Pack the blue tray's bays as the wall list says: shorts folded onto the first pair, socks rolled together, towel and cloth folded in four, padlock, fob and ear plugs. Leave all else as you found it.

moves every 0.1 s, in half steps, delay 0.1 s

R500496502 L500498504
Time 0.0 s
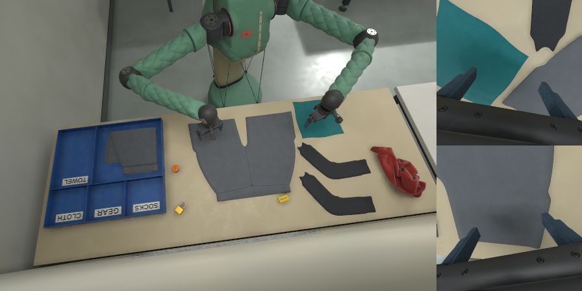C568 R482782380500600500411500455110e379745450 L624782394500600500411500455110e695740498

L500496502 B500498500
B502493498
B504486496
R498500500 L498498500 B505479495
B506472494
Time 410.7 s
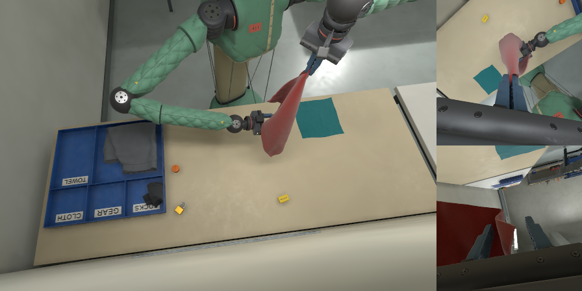C568 R567750380598514510490500599056e393709393 L564641363495600497425499566003e659623444

R502498502500500500460
R502498502500500500463
hold
hold
hold
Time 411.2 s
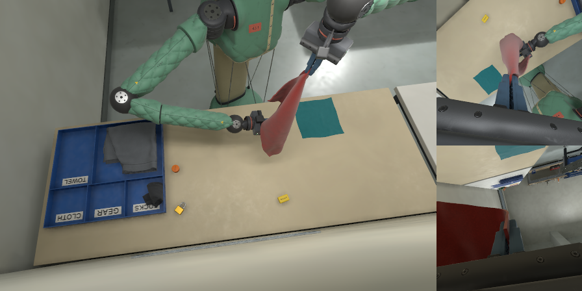C568 R567750380598514510490500599003e393709393 L564641363495600497425499566003e659623444

hold
hold
hold
hold
hold
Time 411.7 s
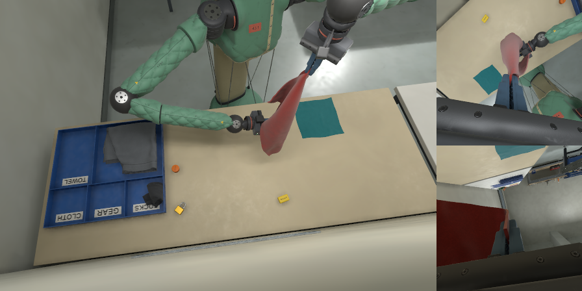C568 R567750380598514510490500599003e393709393 L564641363495600497425499566003e659623444

hold
hold
hold
hold
hold
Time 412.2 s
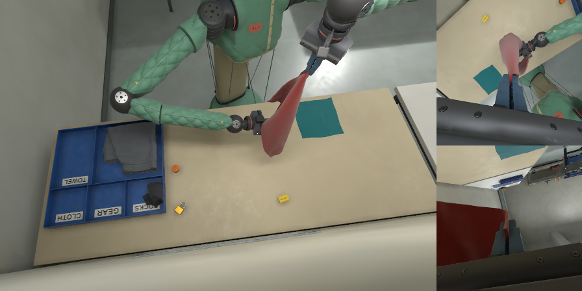C568 R567750380598514510490500599003e393709393 L564641363495600497425499566003e659623444

hold
B500500493
B500500480
B500500465
B500499451
B500499441
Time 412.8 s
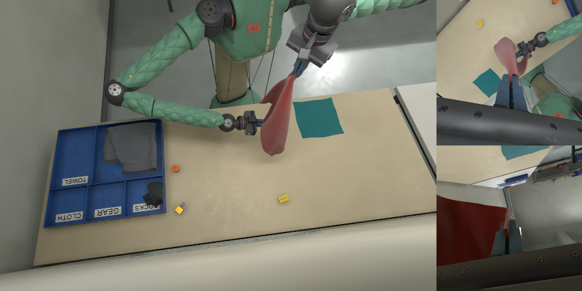C568 R555750378599514502498500600003e384709402 L550641362495600497431498572003e653623436

B499499436
B499499432
B500499437
B500500444
B500500456
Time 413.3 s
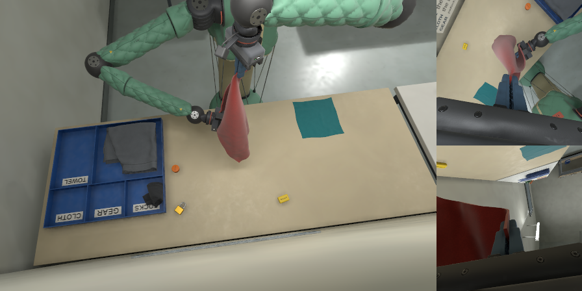C568 R517750377597514479521500598003e358709441 L508641363495600498450499586003e627623411

B500499469
B500499486
hold
hold
hold
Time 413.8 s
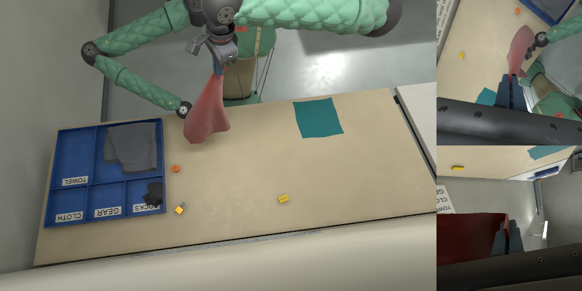C568 R505750379595514472529500596003e350709458 L496641365494600499456499590003e615623402

hold
hold
B500500500
hold
hold
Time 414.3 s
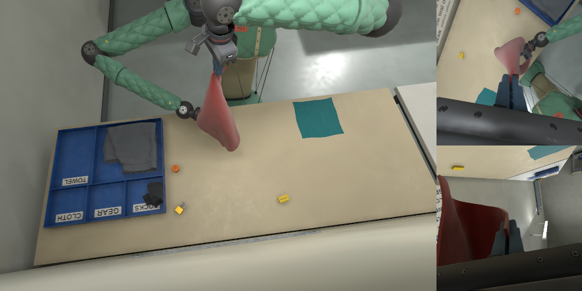C568 R505750379595514471529500596003e350709459 L496641365494600499457499590003e615623402

hold
hold
hold
hold
hold
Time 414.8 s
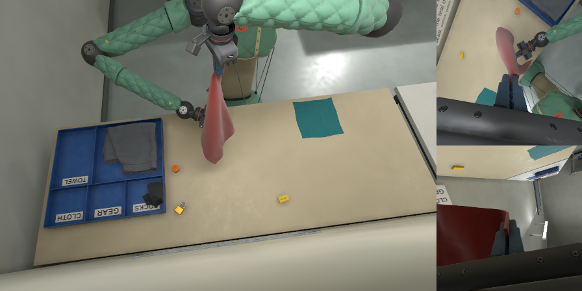C568 R505750379595514472529500596003e350709458 L496641365494600499456499590003e615623402

hold
hold
hold
hold
hold
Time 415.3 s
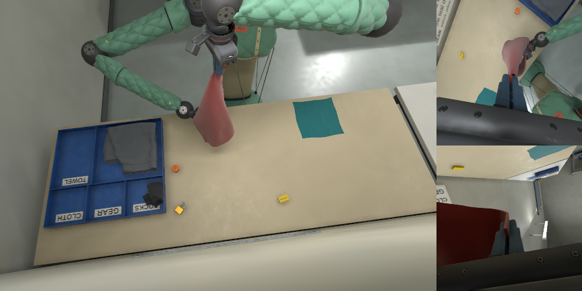C568 R505750379595514472529500596003e350709458 L496641365494600499456499590003e615623402

hold
hold
hold
hold
hold
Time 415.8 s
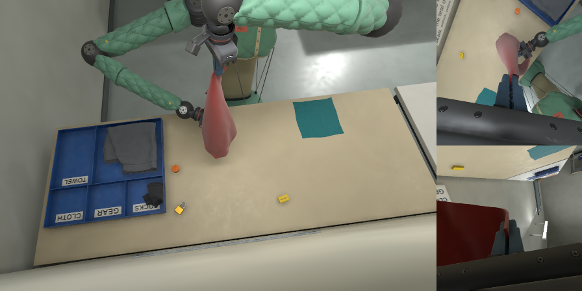C568 R505750379595514472529500596003e350709458 L496641365494600499456499590003e615623402

hold
hold
hold
hold
hold
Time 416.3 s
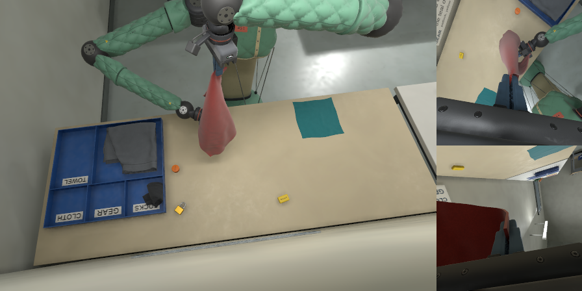C568 R505750379595514472529500596003e350709458 L496641365494600499456499590003e615623402

R502496500500496500500 L512500502500494500500
R500496498500492502500 L520502501500486500500
R498496496500486502500 L530504501502476500500
R496496496500482504500 L536506499502470500500
R494496494500482504500 L540510499502468502500
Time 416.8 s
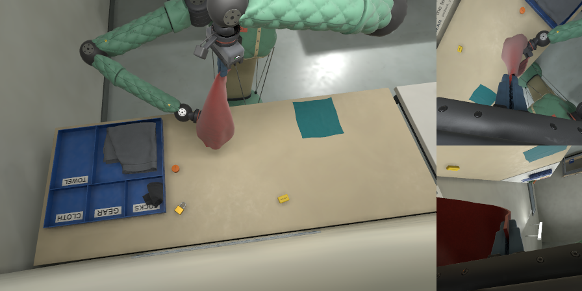C568 R505750378597515479521500598003e350706456 L500642365495600499445498583003e618623403

R494494492500482504500 L540510501502466502500
R496492494500480502500 L538510499502466500500e522500505
R494492494500480502500 L538512501502468500500e520498505
R494492494498480504500 L538512501502466500500
R494492494500480504500 L540514499502466500500
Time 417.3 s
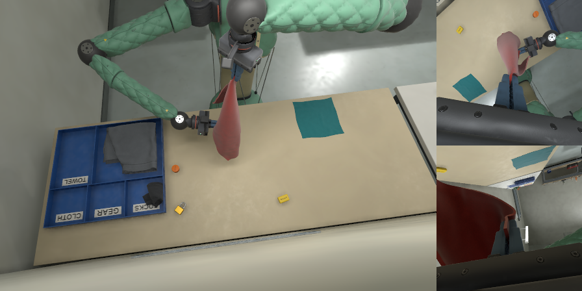C568 R502749376598517497503500600003e352700451 L510646364495600499422496562003e628622406

R496490494500480504500 L542516498502466500500
R496490494500480502500 L542516498502466500500
R496490492500480502500 L542516498502466500500e524506505
R494490492498482504500 L540518499504466500500e522506507
R494490492498486510500e517478469 L542518500506468500500e522510503
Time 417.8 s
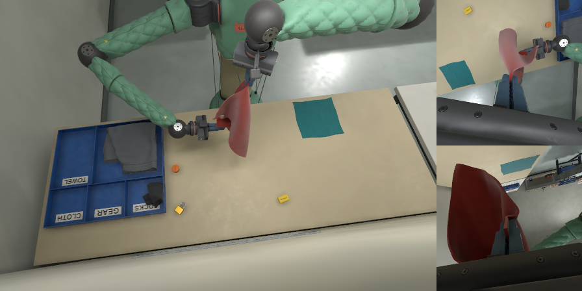C568 R501747373597520514485500599003e356697445 L521651362495600499406495534003e638622409

R494492490497492516500e515470473 L542520502510468500500e522516499
R494490488495494518500e513470476 L544520500510468502500e524518497
R491490486495496518500e513472478 L544524500512470502500e524522497
R491490486495496520500 L544524500512468502500
R491488486495494520500 L542526498512468500500
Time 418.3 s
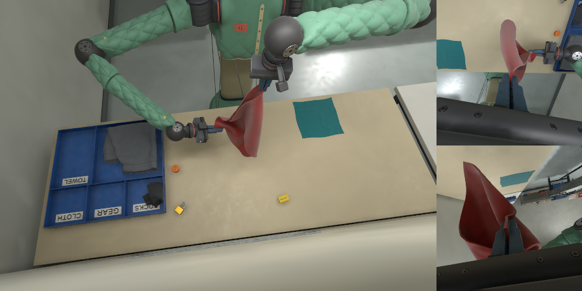C568 R498745369592535519479501598003e358690441 L532658362494600508400493504003e648625412

R491486486495494520500 L544528498512468500500
R491486486495496518500 L544530498510470502500
R492486488495496518500 L544530500510470502500e526520501
R492484488495496520500 L544530500512468500500e524518503
R494484488495496520500 L542528500512470500500e524522501
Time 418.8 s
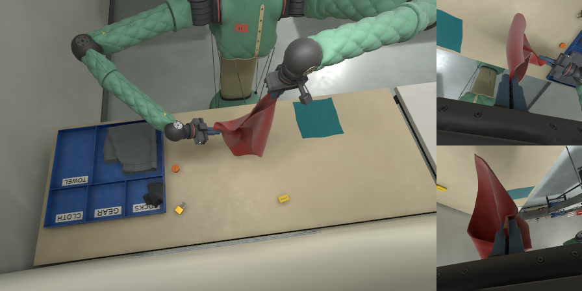C568 R495742365583551521475501597003e360681438 L544667360490598516404494474003e658629415

R493484486495494520500 L544532500512468502500e526528501
R495484486497494518500 L544532500510468502500e528526503
R496484488497496518500 L544534502512468500500e528528503
R496482488495496520500 L540532503512470502500e526526503
R498482490495496520500 L540532503510470502500e528526507
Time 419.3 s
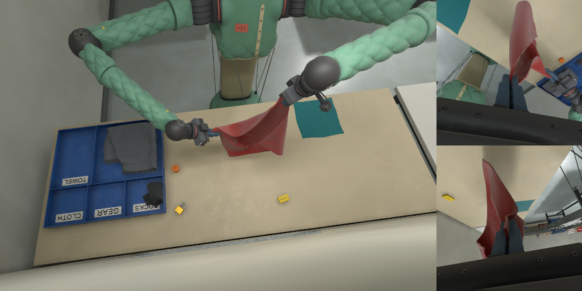C568 R493739360572566521471500596003e364671434 L555677360483596523416499446003e668634418

R500482490495500520500 L540532503506470506500e534528511
R498482490495504520500 L540534503504468508500
R500480490495506520500 L540532505504468510500
R500480490497506520500 L540534503502468510500
R500480490497506520500e527472477 L538534501502468508500
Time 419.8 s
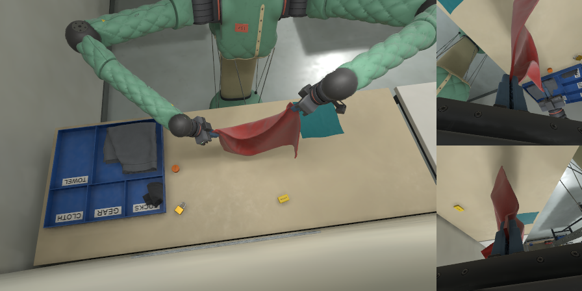C568 R492735357558580517474499596003e369661431 L566687360470593522436498424003e681641425

R498482488495506520500e523486477 L538536501504468508500
R498480488495506520500e523484477 L538536501504468510500
R498478490497506520500e529470477 L538536501502468510500
R498476492497506520500e535460477 L540538503502468510500
R498476492495506520500e533464479 L540538503502468510500
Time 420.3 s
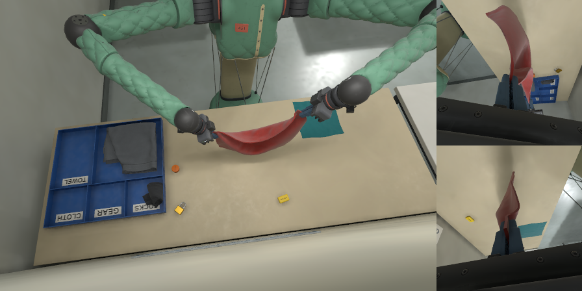C568 R491730353543590510480498598003e373653429 L576698359457589514462496408003e694649435

R500476492495506520500e531478475 L540538503504468508500
R498476490497506520500e527492473 L540538501504468508500
R496478490497506520500e531486473 L538540501504468510500
R496478492495508520500 L536540501502468510500
R496476494495506520500 L534536503502472508500
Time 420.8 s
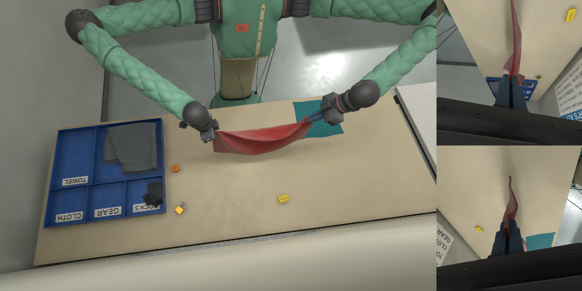C568 R490724350526597505486499599003e379646426 L586710359447585503492498400003e705657446

R496476496497504516500 L530530505502476506500
R496482496498504512500 L522524503502480504500e510514512
R498488498498504508500 L512514502502486504500e504506504
L506506500
hold
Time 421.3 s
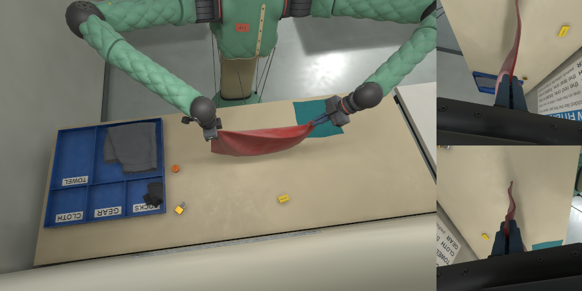C568 R490720349514599501490500599003e384638425 L593717359443582495510500400003e712663454

R496498502 L496496502
hold
hold
hold
hold
